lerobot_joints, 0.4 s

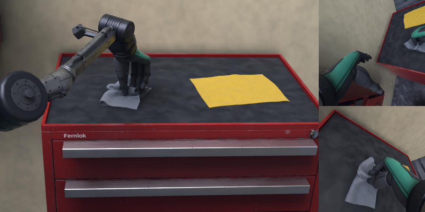R joints 56 18 -29 58 40 -66 -11, 675 -181 979, 1 0 -100, 92 40 1, 0, tips 15 35 125, 23 49 125, 4 50 126, -12 47 122, -28 49 109. L joints 69 12 -31 92 26 -111 34, 559 87 1224, 0 0 -100, -100 0 0, 96, tips 15 12 123, 21 -106 124, 4 -106 125, -13 -107 122, -28 -104 102. Torso joints 346. Camera -221 -1036 1541, 69 57 -44, 65 -76 3
{"right_j1.pos": 55.7, "right_j2.pos": 17.5, "right_j3.pos": -28.6, "right_j4.pos": 57.9, "right_j5.pos": 40.3, "right_j6.pos": -66.2, "right_j7.pos": -10.8, "right_grip.pos": 0, "right_thumb_x.pos": 15.1, "right_thumb_y.pos": 35.5, "right_thumb_z.pos": 124.9, "right_index_x.pos": 22.7, "right_index_y.pos": 48.9, "right_index_z.pos": 125.3, "right_middle_x.pos": 4.5, "right_middle_y.pos": 49.9, "right_middle_z.pos": 125.8, "right_ring_x.pos": -12.4, "right_ring_y.pos": 46.8, "right_ring_z.pos": 121.8, "right_little_x.pos": -27.8, "right_little_y.pos": 48.8, "right_little_z.pos": 109.2, "left_j1.pos": 69.4, "left_j2.pos": 11.8, "left_j3.pos": -31.4, "left_j4.pos": 91.8, "left_j5.pos": 26.4, "left_j6.pos": -111.4, "left_j7.pos": 33.7, "left_grip.pos": 100, "left_thumb_x.pos": 15.0, "left_thumb_y.pos": 12.0, "left_thumb_z.pos": 123.1, "left_index_x.pos": 21.1, "left_index_y.pos": -105.6, "left_index_z.pos": 124.2, "left_middle_x.pos": 4.0, "left_middle_y.pos": -106.2, "left_middle_z.pos": 125.3, "left_ring_x.pos": -12.6, "left_ring_y.pos": -106.9, "left_ring_z.pos": 121.5, "left_little_x.pos": -28.1, "left_little_y.pos": -104.4, "left_little_z.pos": 102.2, "t1.pos": 346.2}

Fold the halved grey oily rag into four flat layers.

{"right_j1.pos": 54.7, "right_j2.pos": 19.3, "right_j3.pos": -25.5, "right_j4.pos": 65.2, "right_j5.pos": 41.5, "right_j6.pos": -63.9, "right_j7.pos": -10.1, "right_grip.pos": 0, "right_thumb_x.pos": 16.6, "right_thumb_y.pos": 56.8, "right_thumb_z.pos": 117.0, "right_index_x.pos": 19.4, "right_index_y.pos": 38.0, "right_index_z.pos": 120.6, "right_middle_x.pos": 4.7, "right_middle_y.pos": 44.0, "right_middle_z.pos": 123.0, "right_ring_x.pos": -12.4, "right_ring_y.pos": 47.0, "right_ring_z.pos": 121.8, "right_little_x.pos": -27.7, "right_little_y.pos": 48.7, "right_little_z.pos": 109.3, "left_j1.pos": 69.4, "left_j2.pos": 11.8, "left_j3.pos": -31.4, "left_j4.pos": 91.8, "left_j5.pos": 26.4, "left_j6.pos": -111.4, "left_j7.pos": 33.7, "left_grip.pos": 100, "left_thumb_x.pos": 15.0, "left_thumb_y.pos": 12.0, "left_thumb_z.pos": 123.1, "left_index_x.pos": 21.1, "left_index_y.pos": -105.6, "left_index_z.pos": 124.2, "left_middle_x.pos": 4.0, "left_middle_y.pos": -106.2, "left_middle_z.pos": 125.3, "left_ring_x.pos": -12.6, "left_ring_y.pos": -106.9, "left_ring_z.pos": 121.5, "left_little_x.pos": -28.1, "left_little_y.pos": -104.4, "left_little_z.pos": 102.2, "t1.pos": 346.3}
